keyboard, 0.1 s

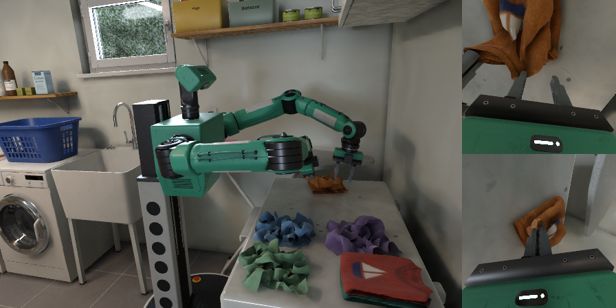R 323 473 1303, 34 79 52, 9 -57 81, 3. L 442 475 1260, -18 98 4, 95 18 -26, 46. Base. Camera 551, -2 26 97, 100 6 0

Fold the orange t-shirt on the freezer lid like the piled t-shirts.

R> x3 L> f4 w1
